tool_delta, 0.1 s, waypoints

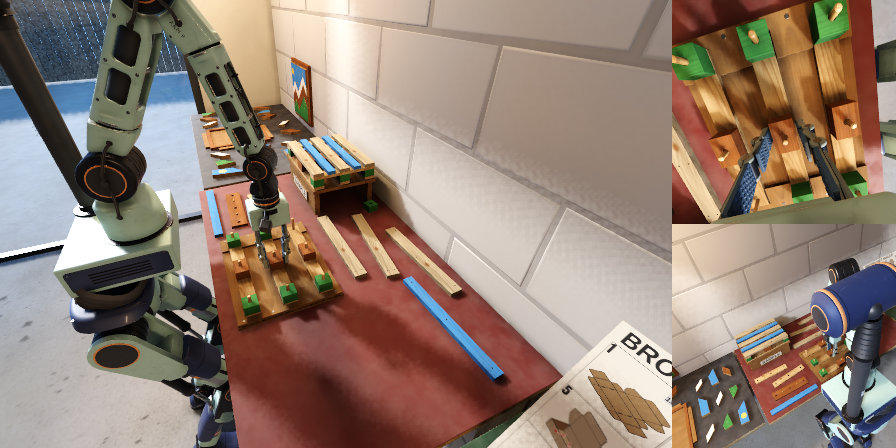R -173 590 663, -1 100 1, -92 0 -39, 43. Base. Camera 630, -1 59 81, 100 1 0

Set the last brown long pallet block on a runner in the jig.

R500500497500500500503
